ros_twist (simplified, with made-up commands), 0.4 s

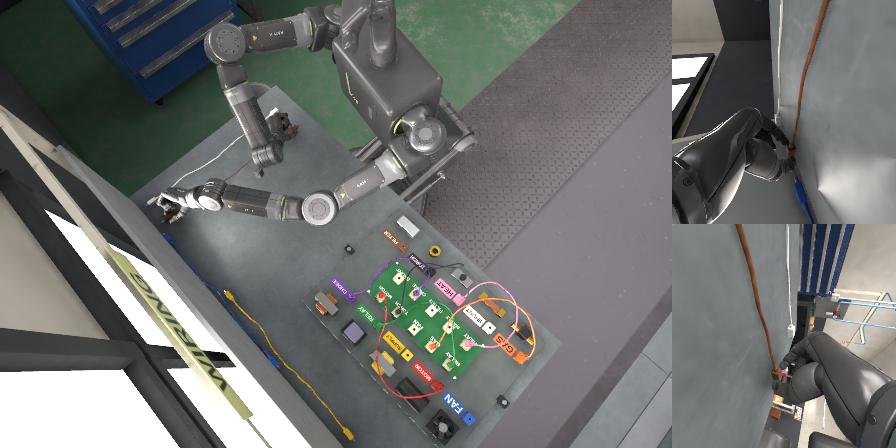R 277 -152 18, -78 -9 -61, 12 -99 0, 9, tips 15 30 124, 15 64 125, 7 44 74, -10 40 66, -21 39 59. L 751 -88 16, 78 10 -62, -13 99 0, 9, tips 15 -29 124, 15 -63 126, 6 -43 74, -10 -40 66, -21 -39 60. Base. Camera 539 564 1169, -17 -29 -94, -85 53 -1

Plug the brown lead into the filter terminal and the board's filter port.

right_twist: {linear: {x: 0.000, y: 0.001, z: -0.008}, angular: {x: 0.00, y: 0.00, z: 0.00}}
right_gripper: {position: 0.000}
right_thumb: {thumb_x: 0.000, thumb_y: 0.017, thumb_z: 0.000}
right_index: {index_x: 0.003, index_y: -0.021, index_z: 0.001}
right_middle: {middle_x: 0.000, middle_y: 0.000, middle_z: 0.000}
right_ring: {ring_x: 0.000, ring_y: 0.000, ring_z: 0.000}
right_little: {little_x: 0.000, little_y: 0.000, little_z: 0.000}
left_twist: {linear: {x: 0.001, y: 0.000, z: -0.009}, angular: {x: 0.00, y: 0.00, z: 0.00}}
left_gripper: {position: 0.000}
left_thumb: {thumb_x: 0.000, thumb_y: -0.014, thumb_z: 0.000}
left_index: {index_x: 0.003, index_y: 0.022, index_z: 0.001}
left_middle: {middle_x: 0.000, middle_y: 0.000, middle_z: 0.000}
left_ring: {ring_x: 0.000, ring_y: 0.000, ring_z: 0.000}
left_little: {little_x: 0.000, little_y: 0.000, little_z: 0.000}
cmd_vel: {linear: {x: 0.000, y: 0.000}, angular: {z: 0.000}}
